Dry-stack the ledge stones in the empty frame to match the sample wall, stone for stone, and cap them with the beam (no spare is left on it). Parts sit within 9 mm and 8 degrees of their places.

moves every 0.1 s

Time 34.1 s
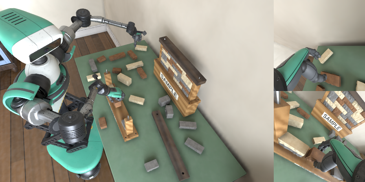C551 R470737421500600499592501539038t515520624i523573625m506573625r490542556l478542551e440658332 L504728561497600500462499407064t515493624i524414625m506413626r490460566l479461559e411666545

Rt502538486 L517513545500488498500
L519520538500488498500
L516524525501490497500
L509523512501493498500
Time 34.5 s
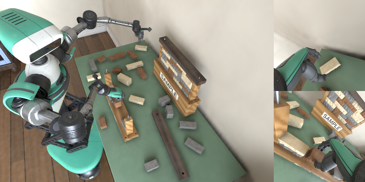C551 R470737421500600499592501539038t513520624i523573625m506573625r490542556l478542551e440658331 L511736578500600500478500402064t515493624i524414625m506413626r490460566l479461559e423668539

L504514503
L501504500500499499500
hold
hold
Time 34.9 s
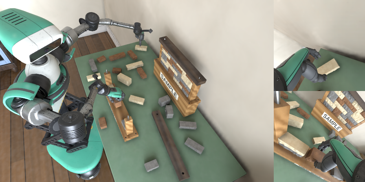C551 R470737421500600499592501539038t513520624i523573625m506573625r490542556l478542551e440658332 L512740579501600500482500402064t515493624i524414625m506413626r490460566l479461559e425669538

Rt505537486
hold
R499502501 L499504500t500495500i500505500m500505500
R499507503500501500500 L499512499
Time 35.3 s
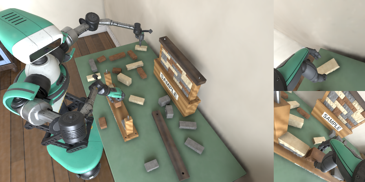C551 R470738421500600499592501538038t513520624i523573625m506573625r490542556l478542551e440658332 L512741579501600500481500402059t515491624i523416625m506416626r490460566l479461559e426670538

R499510505500502500500 L499520499t500495500i500505500m500505500
R499510505500502501500 L499525499501500500500t500496500i500505500m500505500
R499508504 L499524499t500496500i500505500m500505500
R499505503 L499519500t500496500i500505500m500506500
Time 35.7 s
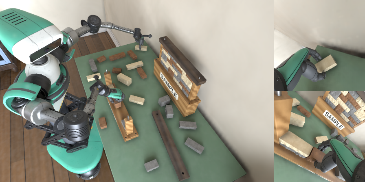C551 R469742423499600499593501537038t513520624i523573625m506573625r490542556l478542551e442662335 L512751578501600500481501402048t515485624i523423625m506422626r490460566l479461559e428673536

L499511500t500496500i500505500m500506500
L500505499t500496500i500505500m500506500
R499499500 L500502500t500496500i500505500m500503500
Lt500495500i500503500m500504499
Lt501480496i499509498m500510497r500500498l500500498
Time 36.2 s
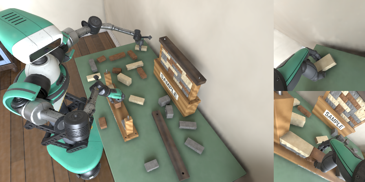C551 R469742424499600499593501537038t513520624i523573625m506573625r490542556l478542551e442662335 L512754578501600501481501402041t515483625i524427626m506426626r490460566l479461559e429675535

Lt503466490i498516496m499517494r500500497l501500497
Lt504463487i498519495m499519493
R500500500t503520495i499489498m500490497 L499494498t504462486i498521494m499521492r500500497l501499497
Rt499500500i500499500m500499500 L498483495500501500500r500500497
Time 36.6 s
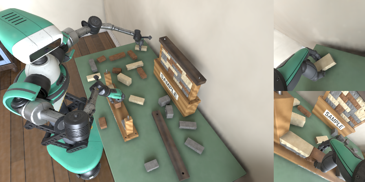C551 R469743424499600499593501537038t513520624i523573625m506573625r490542556l478542551e442662335 L512753578501600501481501402037t515480624i523427625m506427625r490460562l479461556e428675536

Rt500499500i500501500m500501500 L497474485500504500500l500500498
Rt500499500i500502500m500502500 L493471470500508500500r500500497l500500498
R499493499i500503500m500503500e499492501 L490474458500511500500
R499482499t500499500i500503500m500503500 L488480452499512500500r500499497l500499498
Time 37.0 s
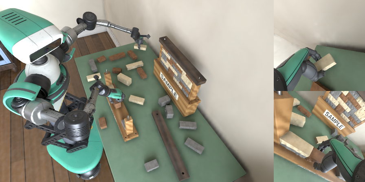C551 R469742424499600499593501537043t513517624i523575626m506575626r490542556l478542551e442661335 L509743567501600501471501404037t515480624i523427625m506427625r491460559l479460553e419670542

R497475499t501492500i500508500m500508500r500500503l500499502 L488486449499513500500
R492474497t501489500i500512500m500511500r500499504l501497503 L489489448499512500500
R484477493t501492500i500508500m500508500r500497504l501498505 L490491448500512500500r499499499l500499499
R476484489r500499505 L490492448500512501500
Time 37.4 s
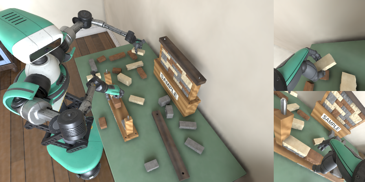C551 R466731422499600499593501537063t514508624i524586626m506586626r490541560l479539555e439656332 L505738545501600501454501411037t515480624i523427625m506427625r490459557l479459552e412669545

R479484490l500500502e491488490 L490492447499512500500e498496501
R492476494r500500504l500500502 L491494448499512500500r500499499
R507479501499500500500r500500502 L491495448500513500500
R519495509r500500502l500500502 L491496448500513501500
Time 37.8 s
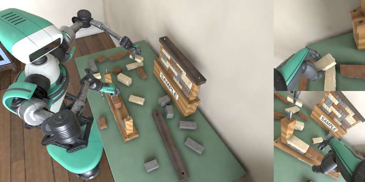C551 R462723420499600499593501536065t514507624i524586626m506586626r490540565l478539558e436651329 L501735522502600501439502421037t515480624i523427625m506427625r490458556l478458551e412668545

R521511511 L492496448499512501500
R516520509 L492497448499512500500e514494493
R509518505l501500501 L491497448499512500500e516491491
R503509502 L490496449500510500500
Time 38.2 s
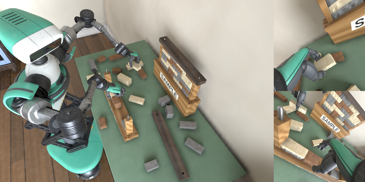C551 R469730424498600498593502537065t514507624i524586626m506586626r490541566l478539559e440654334 L497735500502600500425501433037t515480624i523427625m506427625r490457556l478458551e418666542

L491496454500507500500
L492498464
L496497478
L498498491
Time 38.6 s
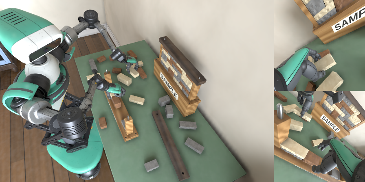C551 R469730424499600499593501537065t514507624i524586626m506586626r490541566l479539560e440655334 L494734484502600500422502438037t515480624i523428625m506428625r490457556l478458551e426665537

hold
hold
hold
hold
B500500501
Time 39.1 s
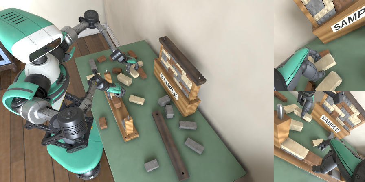C551 R469730424499600499593501537065t514507624i524586626m506586626r490541566l479539560e440655334 L494734484502600500422501438037t515480624i523428625m506428625r490457556l478458551e426665537

B499496508
B497488521
B495479537
B495471551
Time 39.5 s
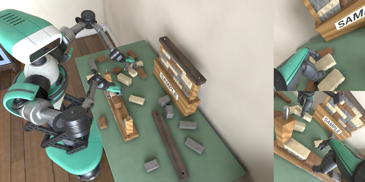C551 R468730426499600498591502542065t514507624i524586626m506586626r490541566l479539560e444655334 L489734488501600500425501433037t515480624i523428625m506428625r490457556l478458551e418665535

B494465561
Lt502463487m500520493 B494461568
B493460571
B494461570
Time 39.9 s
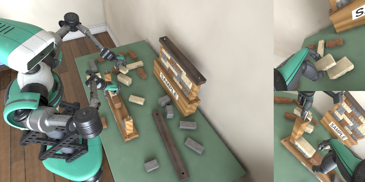C551 R463730428499600498582501557065t514507624i524586626m506586626r490541566l479539560e457655334 L474734493502600500438501422037t515480624i523428625m507427625r490457556l478458551e392665527

B494463566
B495467559
B495474548
B496482533
